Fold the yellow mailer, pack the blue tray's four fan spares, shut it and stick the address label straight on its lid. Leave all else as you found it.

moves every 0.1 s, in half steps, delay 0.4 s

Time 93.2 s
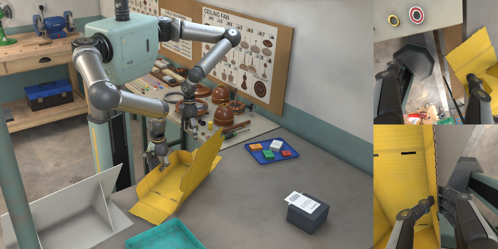C529 R470747589501600507413497549000t500490644i523505646m500505646r477505647e426635536 L504744664508598483541481411126t500575645i523426647m500426647r477426647e552641717

L504518509e484512543
R496498501
hold
Ri500488495r500487494
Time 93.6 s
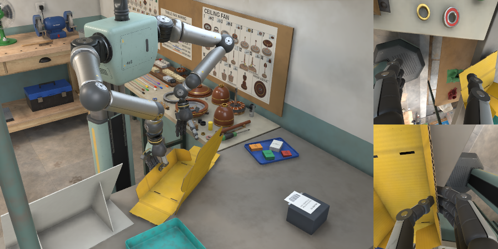C529 R469746588503599511413497549000t500490645i523504645m500505646r477505647e423635534 L502755671518595475555470422126t500576645i523426647m500426647r477426647e546650735

hold
hold
L498500500
L498500499
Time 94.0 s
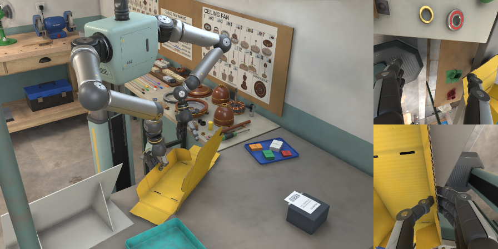C529 R469745588504599512413498549000t500490645i523504645m500505646r477505647e422635534 L502756672519595474555467423126t500576645i523426647m500426647r477426647e546650737

hold
hold
Ri500489495r500486493 L499520496493500498500e488518511
L500540492488500493500e481540513
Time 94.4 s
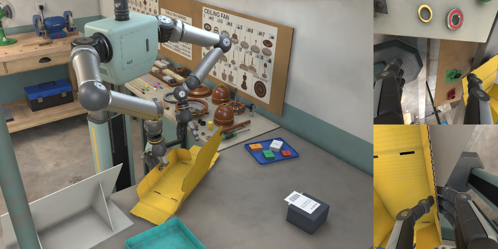C529 R469745588504599512413498549000t500490645i523504646m500505646r477505647e422635534 L502756671519595473554467423126t500576645i523426647m500426647r477426647e546651737

L503548495487500489500e479550505
L506544482482500488500e474558496
L509538463478500485500e469566491
L510526450480500485500e467566492
